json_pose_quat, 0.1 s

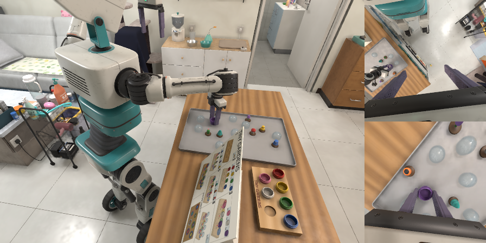R 496 -306 29, -1 0 -100, -47 -88 0, 47. L 432 89 468, 0 0 -100, 0 100 0, 128. Base. Camera -345 -760 781, 60 50 -63, 64 -77 0
{"right": {"position": [0.496, -0.306, 0.029], "rotation": [0.001, 0.970, -0.243, -0.002], "gripper": 0.047}, "left": {"position": [0.432, 0.089, 0.468], "rotation": [0.000, 0.000, -1.000, 0.000], "gripper": 0.128}, "base": [0.000, 0.000, 0.000]}

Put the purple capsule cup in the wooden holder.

{"right": {"position": [0.496, -0.306, 0.038], "gripper": 0.036}, "base": [0.000, 0.000, -0.001]}
